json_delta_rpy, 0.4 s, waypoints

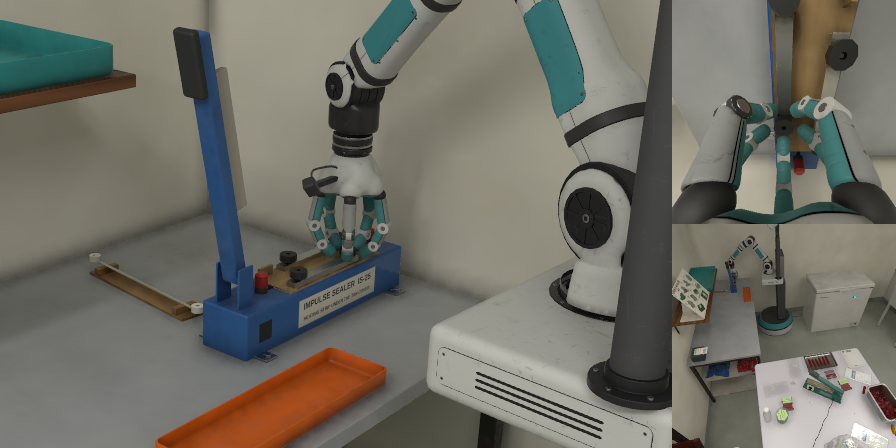R 562 -127 900, 0 0 -100, 65 -76 0, 36, tips 0 -26 146, 25 -8 147, 15 21 147, -15 21 146, -25 -8 146. Base. Camera -454 1107 1498, 61 -72 -33, -75 -66 5

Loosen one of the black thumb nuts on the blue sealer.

{"arm": {"position": {"x": -0.3, "y": -0.3, "z": -0.4}, "rotation": {"roll": 0.1, "pitch": 0.0, "yaw": -48.5}, "grip": 0.15, "thumb": {"thumb_x": 0.0, "thumb_y": 7.0, "thumb_z": 0.0}, "index": {"index_x": -8.1, "index_y": 3.2, "index_z": 0.0}, "middle": {"middle_x": -3.1, "middle_y": -5.1, "middle_z": 0.0}, "ring": {"ring_x": 4.0, "ring_y": -5.0, "ring_z": 0.0}, "little": {"little_x": 7.0, "little_y": 2.0, "little_z": 0.0}}, "base": {"forward": 0.0, "left": 0.1, "turn_left": 0.0}}
